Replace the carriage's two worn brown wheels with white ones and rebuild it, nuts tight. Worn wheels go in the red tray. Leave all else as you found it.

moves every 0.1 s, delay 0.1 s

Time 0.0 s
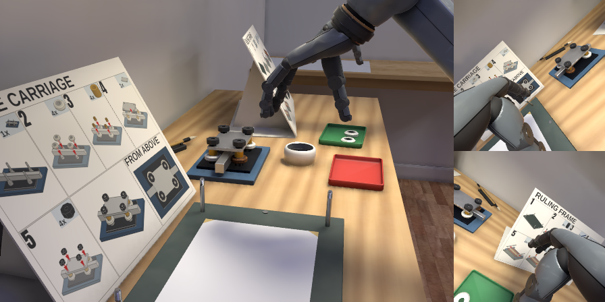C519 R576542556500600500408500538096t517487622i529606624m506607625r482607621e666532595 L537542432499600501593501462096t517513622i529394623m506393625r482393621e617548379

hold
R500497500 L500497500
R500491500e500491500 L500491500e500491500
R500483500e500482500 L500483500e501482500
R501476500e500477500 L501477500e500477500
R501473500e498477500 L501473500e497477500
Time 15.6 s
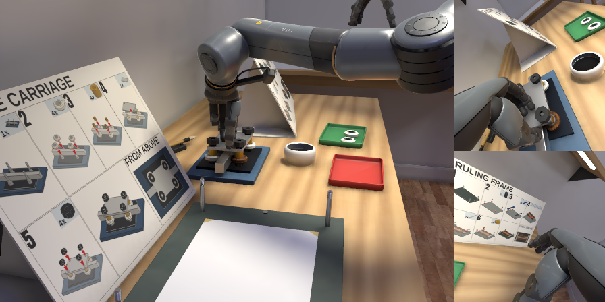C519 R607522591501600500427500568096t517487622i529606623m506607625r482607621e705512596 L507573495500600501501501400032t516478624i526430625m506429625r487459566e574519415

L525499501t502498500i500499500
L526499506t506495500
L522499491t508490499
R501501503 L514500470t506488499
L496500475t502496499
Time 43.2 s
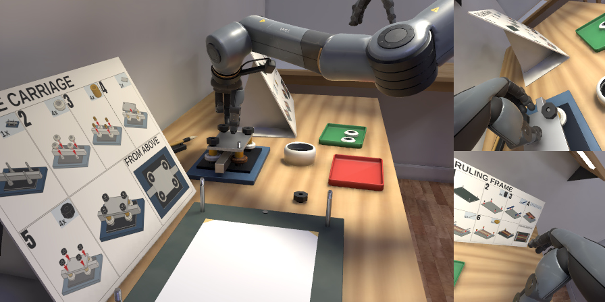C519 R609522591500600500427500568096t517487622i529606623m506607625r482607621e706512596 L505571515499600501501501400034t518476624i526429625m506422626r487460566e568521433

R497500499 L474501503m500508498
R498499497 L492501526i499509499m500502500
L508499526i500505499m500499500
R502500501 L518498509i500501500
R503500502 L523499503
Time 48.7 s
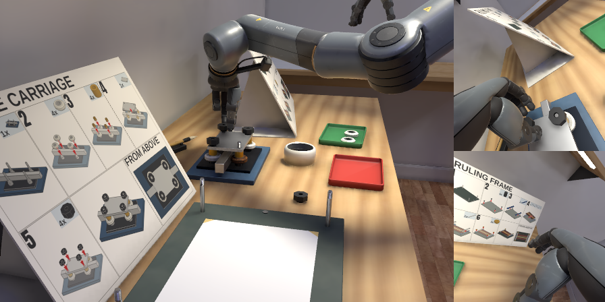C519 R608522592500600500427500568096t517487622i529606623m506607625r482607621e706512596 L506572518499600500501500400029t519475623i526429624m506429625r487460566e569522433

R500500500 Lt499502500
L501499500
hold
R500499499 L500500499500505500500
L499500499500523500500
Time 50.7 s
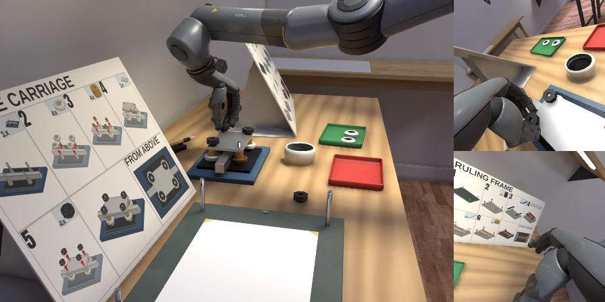C519 R608522591500600500427500568096t517487622i529606623m506607625r482607621e706512596 L504571517500600500439500421023t517473623i525434624m506434625r487460566e561511457

L501500500500469501500t502483495i499508498m500509496
L501500500501457501500t501487497i500505499m500507497r500500497
L501500500501451501500t501489497m500507498r500500497e519518450
L501500500501449500500t501487497i500505499m500508497r500500497
L502501501501450501500t502486496i499507498m500510496r500500497
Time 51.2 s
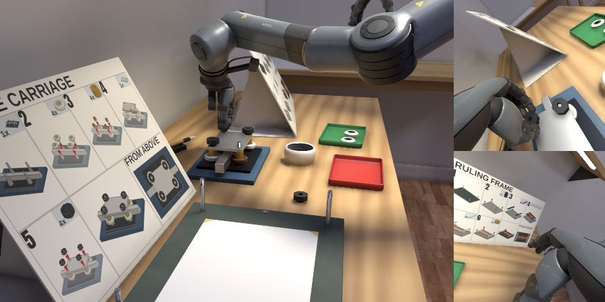C519 R608522591500600500427500568096t517487622i529606623m506607625r482607621e706512596 L504571517499600499498499400020t517471623i525435624m506434624r487460562e567520435

L502501502500450501500t502485496r500500497
L502500502500450501500e520526503
L502500502500449501500r500499498
L502500502500449501500
L501499502500449501500
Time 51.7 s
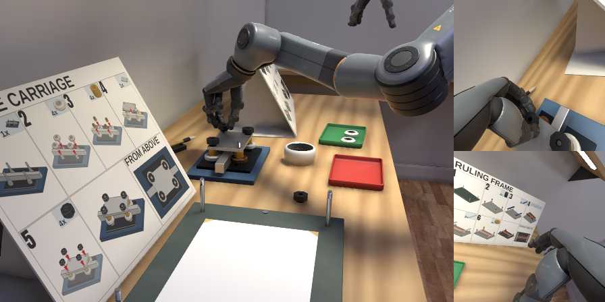C519 R608522591501600500427500568096t517487622i529606623m506607625r482607621e705512596 L504571518500600500586499450019t516470623i525435624m506433624r487459558e578534434

L501497502499450501500t502486496m500511496r500499499
L501496502499453501500
L502496501499470501500
hold
hold
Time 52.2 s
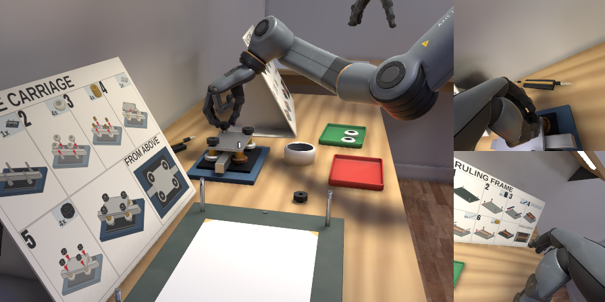C519 R608522592500600500427500568096t517487622i529606623m506607625r482607621e705512596 L504570518500600501598500521019t517470623i525435624m506434624r487458557e581538450

hold
L501495501499500500500
L502491498499502500500
L508489485499514499500t501487496m500509497r500499500e501500471
L514490468500527499500t501492498i500504499m500506498r500499499e507500444
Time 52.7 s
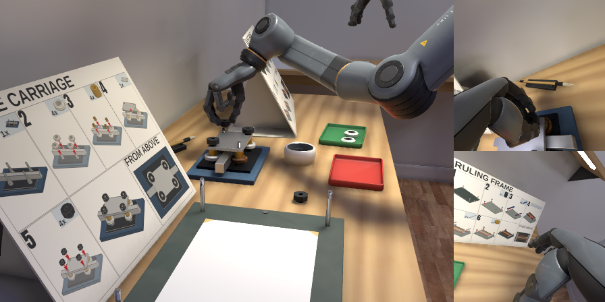C519 R608522592500600500427500568096t517487622i529606623m506607625r482607621e705512596 L504568518500600500598500520019t517471623i525435624m506434624r487458557e580538450

L519494455500536499500m500507498
R500499497 L521498448500540499500t501490497i500505499
L522501447500542499500t501487497m500508498
L523501450501542499500t500487496i500506498m500508497
L523501450501542499500t500486496i499507498m500509497
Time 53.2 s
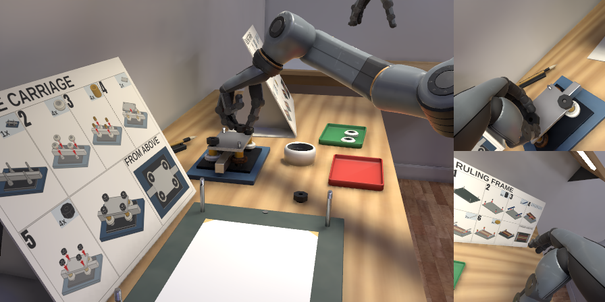C519 R608522591500600500427500568096t517487622i529606623m506607625r482607621e705512596 L513566494499600499590500457020t518471623i525435624m506435625r486457556e589533413

L522502448500542499500e520460449
L521505448500541499500e517463462
L520510450501541499500e513472475
L517522457501541499500e505486489
L514533466500540499500e495499502
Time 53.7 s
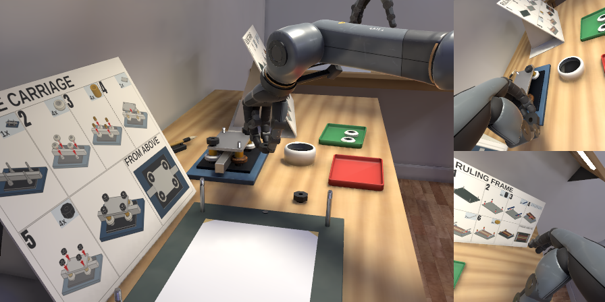C519 R608522591500600500427500568096t517487622i529606623m506607625r482607621e705512596 L526570465498600500525500403019t517471623i525436624m506435625r486457556e601514387

L508537478500536499500
L503536489500530499500
L501528496500517499500
L501517499
L501508499499501500500t501488497i500504499m500507497
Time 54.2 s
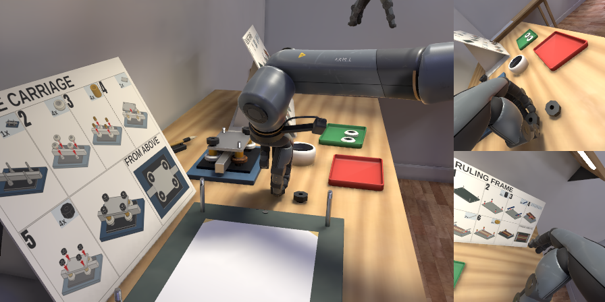C519 R608522591500600500427500568096t517487622i529606623m506607625r482607621e706512596 L529587457499600501475501403019t517471623i525436624m506435625r486457556e595518393

L500502499499500500500t501490498m500507498
L500502499t501488497i500505499
Lt501486496m500508497
L499500500t502485496i500506499m500509497
hold
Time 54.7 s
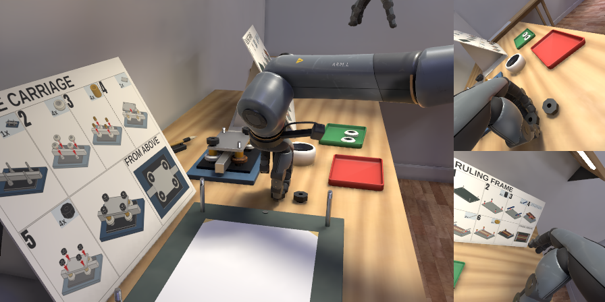C519 R608522591500600500427500568096t517487622i529606623m506607625r482607621e706512596 L530588457499600500475500403019t517471623i525436624m506435625r486457556e595518393

hold
hold
L500500500
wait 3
Lt501486496m500508497
L500502499t500493499i500503499m500504499
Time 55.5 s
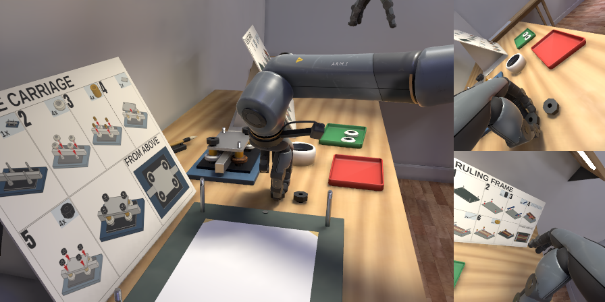C519 R608522591500600500427500568096t517487622i529606623m506607625r482607621e705512596 L529588457499600500475500403019t517471623i525436624m506435625r486457556e595518393

L500503498t500501500i500499500m500500501
Lm500499500
Lt500501500i500498500m500498500
Lt500502500i500498500m500498499
L500499500t500503500i500496500m500497500
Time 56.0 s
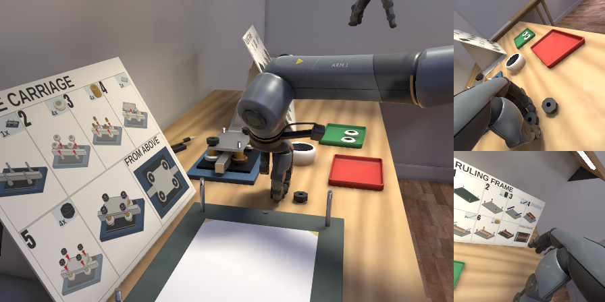C519 R608522591500600500427500568096t517487622i529606623m506607625r482607621e705512596 L529588457499600500475500403023t517473623i525434624m506433625r486457556e595518393

L501489500t500509500i501491500m500491499r500502504
L500478501500501500500t500507500m500492500r500501505
L496467505500505500500m500495500r500500507
L491460510500510500500m500499500r500501506
L482464520500512500500r500501505
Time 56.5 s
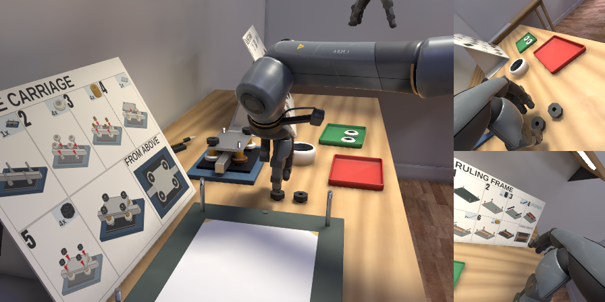C519 R608522591500600500427500568096t517487622i529606623m506607625r482607621e705512596 L529580457499600500472500404040t517481623i526425624m506424625r487458561e594515392

L474473529500512499500r500501503
L469485534500512499500r500500502
L467493536500513500500
L467498537500513500500
L467499537500512501500
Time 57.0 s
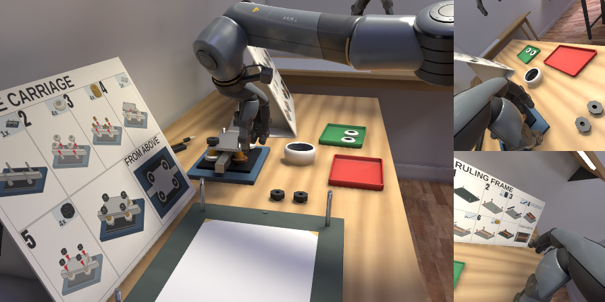C519 R608522591500600500427500568096t517487622i529606623m506607625r482607621e705512596 L514567475500600500447500415040t517482623i526425624m506425625r487459566e571514415

L468499536500511501500
L471500533500511501500
L476502527500509501500
L482503520500507501500
L491502511
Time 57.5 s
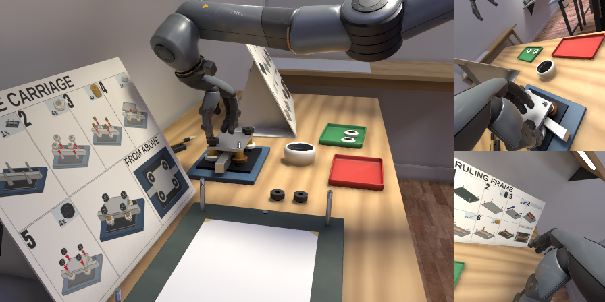C519 R608522591500600500427500568096t517487622i529606623m506607625r482607621e706512596 L500568491501600501432501426040t517482623i526425624m506425625r487459567e560510442

hold
hold
L500500499500500501500
hold
hold
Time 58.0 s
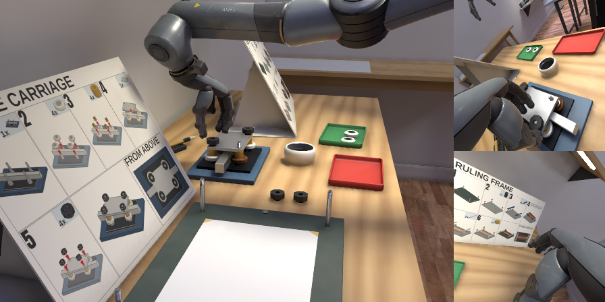C519 R608522591500600500427500568096t517487622i529606623m506607625r482607621e705512596 L497568494500600501430500429040t517482623i526425624m506425625r487459567e559507450

hold
L500500500
hold
hold
Le502504504
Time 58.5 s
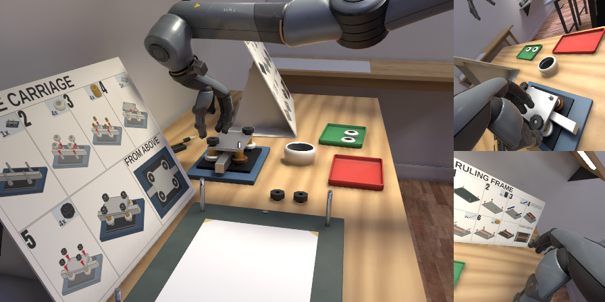C519 R608522591500600500427500568096t517487622i529606623m506607625r482607621e705512596 L497569494500600501430500429040t517482623i526425624m506425625r487459567e559507450

L500502500500501500500t500497500i500503500m500503500
L501509501500506499500t500496500i500501500m500502500
R500500500 L503514502500510499500t499500500m500501500
L501509500499508501500t500499500i500501500m500501500e495477536
L498502498t500493499i500504500m500504499r500500499e498483518
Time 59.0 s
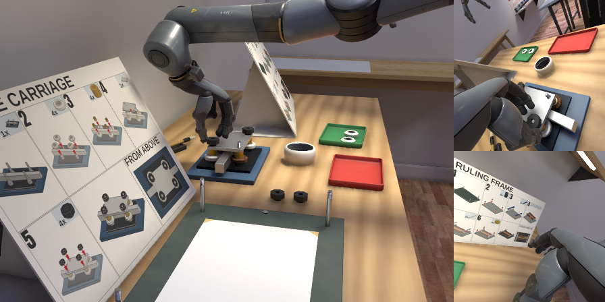C519 R608522591500600500427500568096t517487622i529606623m506607625r482607621e706512596 L498573495501600501424501436037t517479623i526426624m506426625r487459567e558501463

L498498497t500499500i500500501m500501500r500501500
Lt501493499i500503500m500504499r500500499
Lt500503501i500499500m500499501r500500501
Lt500497500i499506499m500505500
Le500505492
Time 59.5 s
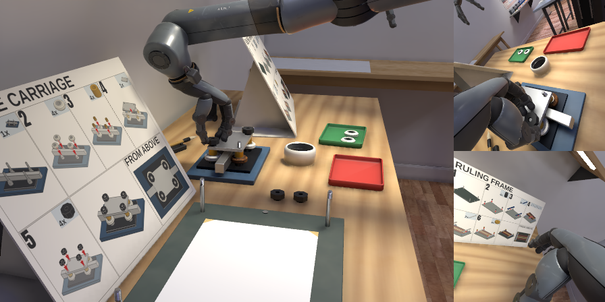C519 R608522591500600500427500568096t517487622i529606623m506607625r482607621e705512596 L498573494500600500423500437030t517475623i526429625m506429625r487460566e558499465

Lt500496500i499507500m500505500
Lt500497500m500505500
Lt500497500i500504500m500499500
L500500500t500501500i500501500m500501499
Lt501487497i499506498m500508497r500500498
Lt503474491i499513496m500515495r500500497
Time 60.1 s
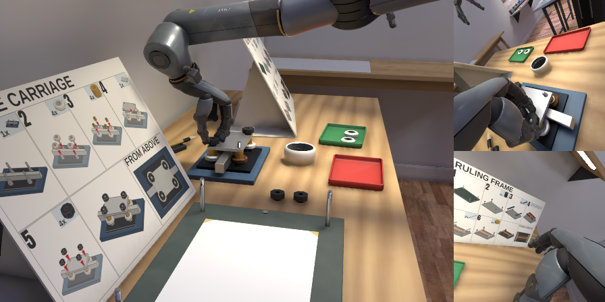C519 R608522591500600500427500568096t517487622i529606623m506607625r482607621e706512596 L498573494500600500423500437021t517472623i525435625m506434624r487460567e558501463

Lm500514495
Lt503475491i499513496m500514495r500500497
L498501501500495500500m500514494r500500497e501508481
L498502501500485500500r500500497e502519456
L499502501501479500500t502472489i499515495m500516493r500500497
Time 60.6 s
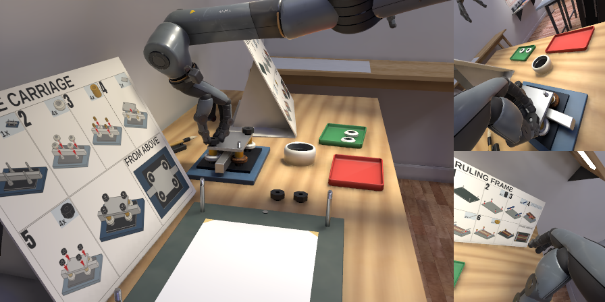C519 R608522591500600500427500568096t517487622i529606623m506607625r482607621e705512596 L498573494500600500427499432018t518470623i525436624m506435625r487460562e558502459

L499502500501477500500t503469487i499517494m500518493r500500497
L499502501501475500500t503466484i498519493m500519491
L499502501500465501500r500499498
L499503501500453501500r500499498
L499503501501449501500
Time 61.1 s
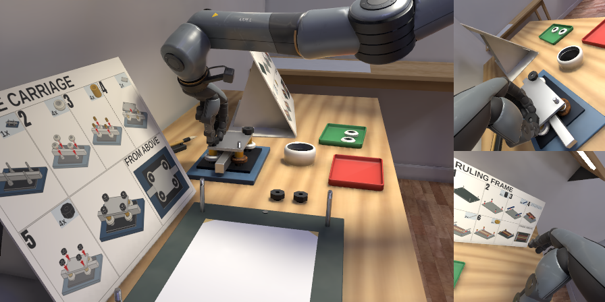C519 R608522591500600500427500568096t517487622i529606623m506607625r482607621e705512596 L498572494499600498483498402017t517469623i525437624m506435625r487459558e565512426

L498503500502451501500
L499502501502463501500t504467485i499518493r500499499
L499502501502482501500t504468486m500519492
hold
Lt504468486i499516494m500518492r500499500
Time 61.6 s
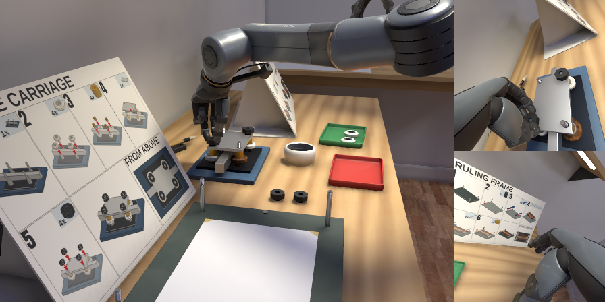C519 R608522591500600500427500568096t517487622i529606623m506607625r482607621e706512596 L498572495499600500535500406017t516470623i525437624m506435625r486458556e571513414

L498502501500500500500t504469487
hold
hold
L497502499t502484496i499508498m500509497
L497501499t500499500i500501500m500501500
L497501499t500501500i500499500m500499500
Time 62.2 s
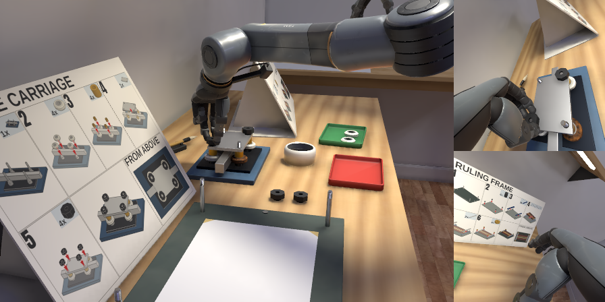C519 R608522591500600500427500568096t517487622i529606623m506607625r482607621e706512596 L498572495500600500535500406019t517472623i525437625m506435625r486457557e571513414

Lt500501500i500498500m500498500
Li500498500m500498500
L498501499500503500500t499501500i500498500m500497500
L498501499500519500500t499505500i501494500m500496500r500502504
L499500499500533500500i501494500r500503506
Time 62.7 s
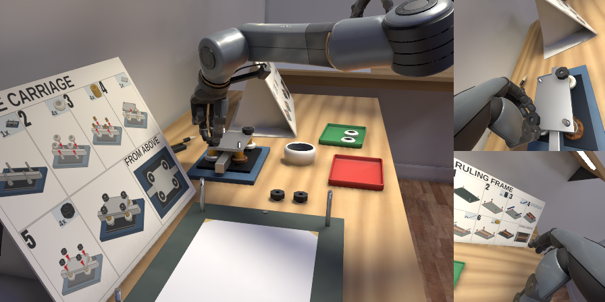C519 R608522591500600500427500568096t517487622i529606623m506607625r482607621e706512596 L497573494499600500524500403027t517475624i525432625m506431625r486457557e570512416

L500499495500525500500i501495500r500502507
L500500491500510499500t500501500i500499500r500501505
L489500487i500501500r500500504
L478499491
L483500512i499508499m500501499
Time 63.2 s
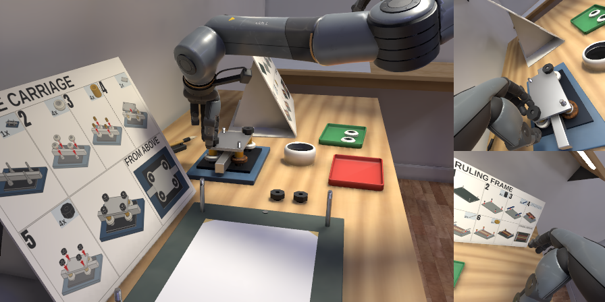C519 R608522591500600500427500568096t517487622i529606623m506607625r482607621e706512596 L493572491500600501500501400036t516478623i526421626m506428625r487460566e566512424

L498502533i499511498r500500501
L512500523500499501500i500504499
L521498503i500500501
L525499500500500500500t502499500i500498501
L526499505t507496500
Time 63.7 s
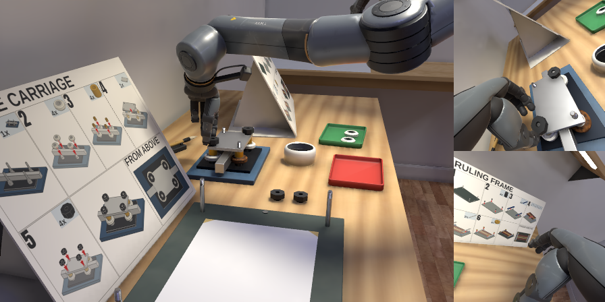C519 R607522591501600500427500568096t517487622i529606623m506607625r482607621e705512596 L498573498499600500501500400038t511485624i526430625m506429624r487460567e567513423

L522499488t508491500
R501501503 L513499470t506489499
L494500478t501497500
L476500495t499500500
R498500499 L465501495t498502500m500505499
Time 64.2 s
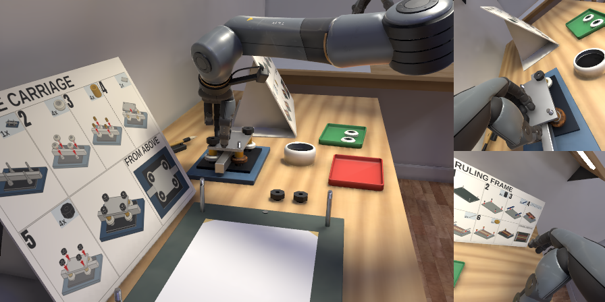C519 R608522591500600500427500568096t517487622i529606623m506607625r482607621e706512596 L502572492499600500500500400033t519475623i526429625m506423625r487460567e570512415

L467502494m500508499
R498500499 L481501511t499501500
L499500530i499508499m500501500
L513499522i500503499m500499500
L521498504i500501500
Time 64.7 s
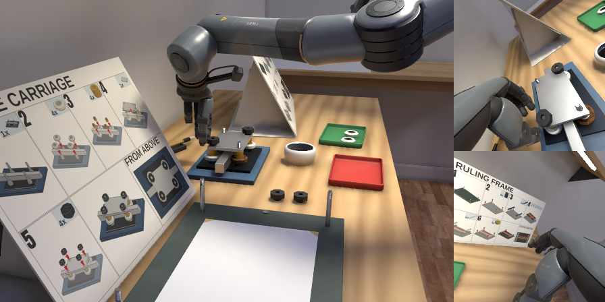C519 R607522591500600500427500568096t517487622i529606623m506607625r482607621e705512596 L493573499500600500501500400031t517478624i526430625m506430624r487460567e565513428

R502500501 L524500503i500499500
L525500506t505496500
L522499489t506492500
L513499470t505490499e511491469
R501500501 L494500477t501496500
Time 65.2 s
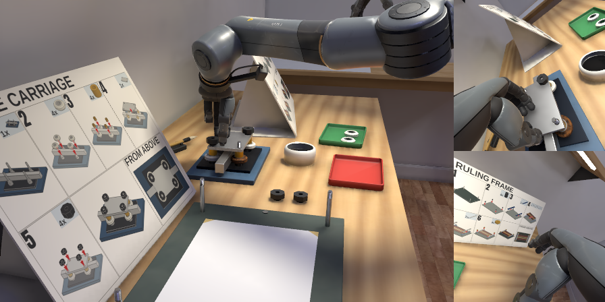C519 R608522591500600500427500568096t517487622i529606623m506607625r482607621e705512596 L503572494499600500501500400032t517478624i526429625m506429624r487460567e570514418

L476500494t499500500
R498500499 L465501495m500505499
L466501494m500508498
R497501499 L481501511m500505499
L499500530i499508499m500501500
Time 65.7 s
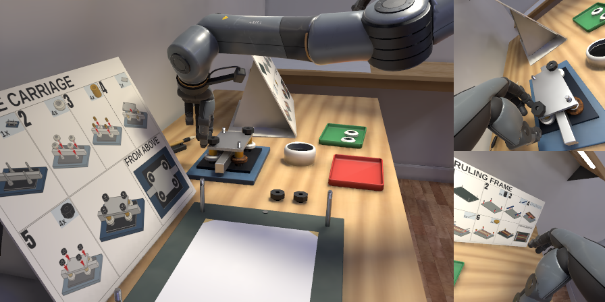C519 R607522592500600500427500568096t517487622i529606623m506607625r482607621e705512596 L491573493500600500501500400031t517477624i526427625m506430624r487460567e565512426

L513499522
R502499501 L520499504i500501500m500499500
R502499500 L524500503i500499500m500499500
R502499499 L525500506t505496500
R502500501 L522500489t507492499
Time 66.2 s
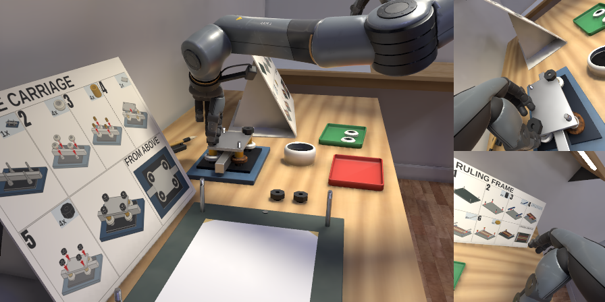C519 R607522590500600500426500568096t517487622i529606623m506607625r482607621e705512596 L500572498499600500501500400038t514484624i526429624m506429624r487460567e568514421

L513499470t505490499
L494500478t501497499
L476500495t499500500
R498500499 L465500495m500505499
R497501500 L466501494m500508498
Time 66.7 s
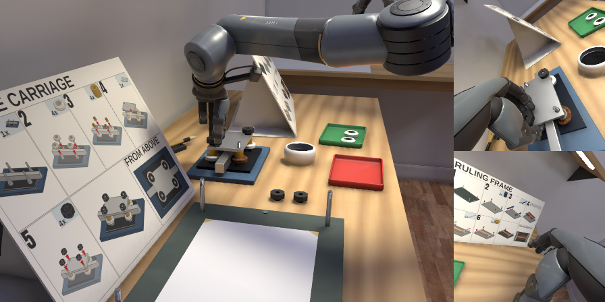C519 R609522591500600500427500568096t517487622i529606623m506607625r482607621e706512596 L498572492499600501500501400034t518476623i526428625m506424625r487460567e569513418

R498500499 L481501511
R499499498 L500500530t499501500i499508499m500501500
L513499522i500503500m500499501e502501499
R502500501 L520499504i500501500e507499481
L524500503
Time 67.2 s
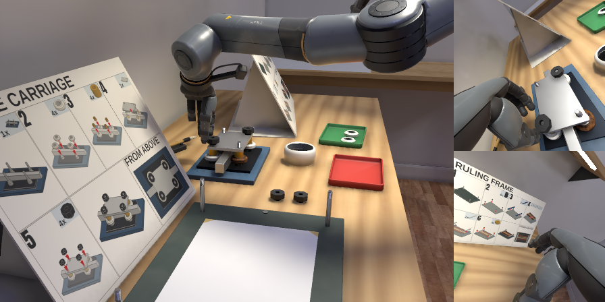C519 R607522591500600500427500568096t517487622i529606623m506607625r482607621e705512596 L494572498499600500501500400033t513479623i526430624m506430625r487460567e565513427

L525500506t505496500i500499500
R502500501 L522500489t507491500
L513500470t505490500
R501500501 L494500477t501497500
L476500494t499500500
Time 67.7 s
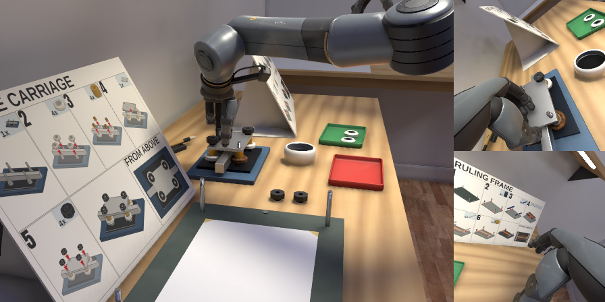C519 R608522592500600500427500568096t517487622i529606623m506607625r482607621e706512596 L504572491499600500501500400031t518476624i526429625m506426626r487460567e571512414

R498500499 L465500495t498502500
L466501494m500508498
R497500499 L481501511i499506499m500505498
L499500530i499509499m500501499
L513499522i500503500m500499500
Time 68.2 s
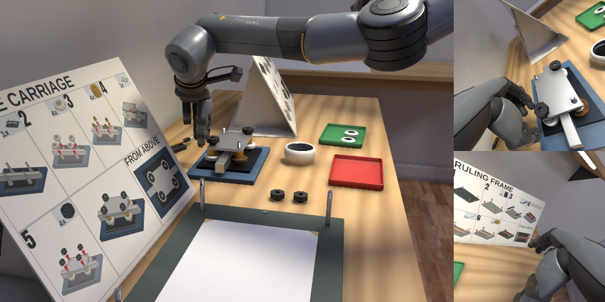C519 R607522591501600500427500568096t517487622i529606623m506607625r482607621e705512596 L491572495500600500501500400031t517477624i526429624m506431624r487460567e565512426

R502500501 L520499504i500500501
R502500500 L524500503t502499500i500499500
L525500506t505496500i500499500
R502500501 L521500489t507492500e510495475
L513499470t505490499
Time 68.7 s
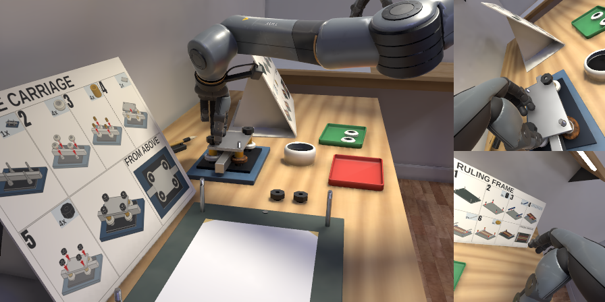C519 R607522591500600500426500568096t517487622i529606623m506607625r482607621e705512596 L502572498499600500501500400035t516481624i526429625m506429624r487460567e568514421

R501500501 L494499477t501497499
L476500494t499500500
R497500499 L465501495m500506499
L466501491m500509498
L477501489
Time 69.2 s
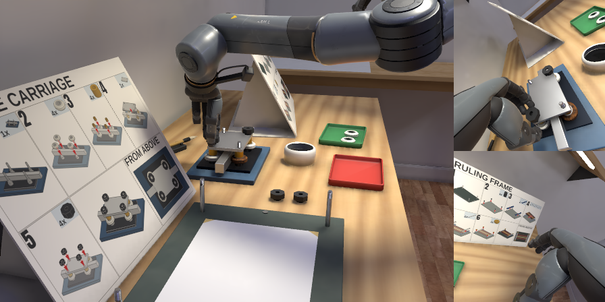C519 R608522592500600500427500568096t517487622i529606623m506607625r482607621e706512596 L493572491500600500500500400035t517477624i526421625m506429624r487460567e566512423

R499499497 L492500492i499510499m500501500
L500499495i499509499m500499501
R502499499 L501499499i499507499
R502500502 L501500504i500504499m500499500
L503500512
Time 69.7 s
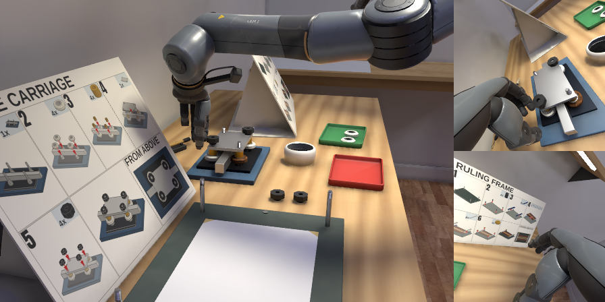C519 R607522591500600500427500568096t517487622i529606623m506607625r482607621e705512596 L490572489499600500502500400030t517477624i526431625m506430625r487460567e566511424

L507500518
L515500515i500497501
R502500500 L522501509i500495501
L516501502
L506500499i500498500
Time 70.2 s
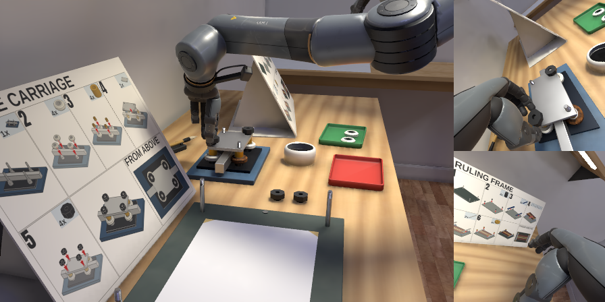C519 R608522591500600500427500568096t517487622i529606623m506607625r482607621e705512596 L497572494499600500501500400030t517477624i526431624m506429624r487460567e567513421

L501500499i500499500
R498500500
hold
hold
R501500500
